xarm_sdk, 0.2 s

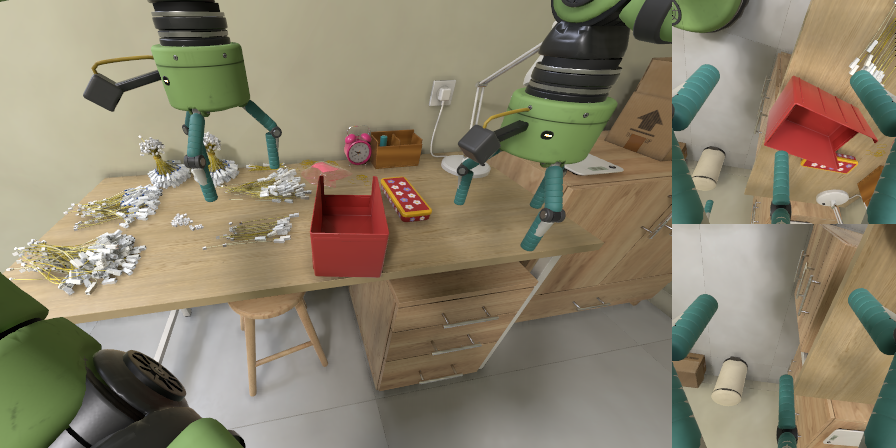R 474 31 991, 0 0 -100, 0 100 0, 102. L 305 345 1029, 0 0 -100, 0 100 0, 102. Camera 121 49 1195, 65 45 -61, 57 -82 0
right.set_servo_cartesian([474.1, 31.4, 991.5, 180.0, 0.1, -179.9])
right.set_gripper_position(850)
left.set_servo_cartesian([304.6, 345.1, 1029.4, 180.0, 0.1, -179.9])
left.set_gripper_position(850)

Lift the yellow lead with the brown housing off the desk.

right.set_servo_cartesian([474.4, 31.4, 990.6, 180.0, 0.0, -179.9])
left.set_servo_cartesian([313.6, 351.4, 1021.3, 180.0, 1.0, -176.4])
left.set_gripper_position(808)
